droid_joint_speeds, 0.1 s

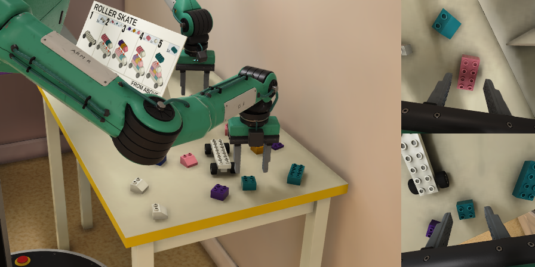R joints 61 17 -81 81 62 -85 -37, 601 -27 52, 1 0 -100, 98 18 1, 54. L joints 71 73 -107 116 -112 62 -34, 423 399 47, -1 1 -100, -99 -12 1, 54. Torso joints 687. Base. Camera 585 -1294 799, -7 88 -47, 100 10 3

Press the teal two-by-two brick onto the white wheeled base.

[-0.10, 0.02, -0.04, -0.06, -0.08, 0.12, -0.04, 0.51, -0.10, -0.11, -0.02, -0.11, -0.07, -0.09, 0.05, 0.51, -0.001, 0.000, 0.000, 0.00]
